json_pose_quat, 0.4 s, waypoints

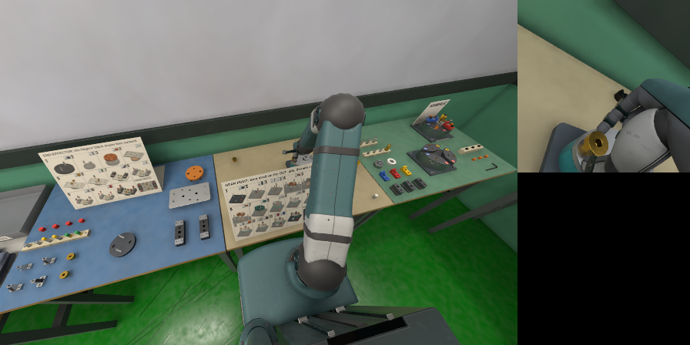R 611 -172 95, 0 0 -100, 95 -32 0, 18, tips 13 24 124, 16 70 126, 6 45 71. Base. Camera 13 158 818, 59 -12 -80, -20 -98 0
{"arm": {"position": [0.611, -0.172, 0.095], "rotation": [0.000, -0.814, -0.581, -0.001], "gripper": 0.018, "thumb": [0.013, 0.024, 0.124], "index": [0.016, 0.070, 0.126], "middle": [0.006, 0.045, 0.071]}, "base": [0.000, 0.000, 0.000]}

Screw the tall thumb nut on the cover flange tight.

{"arm": {"rotation": [0.000, -0.815, -0.579, -0.001], "gripper": 0.005, "thumb": [-0.002, 0.034, 0.124], "index": [0.032, 0.061, 0.125], "middle": [0.006, 0.045, 0.070]}}
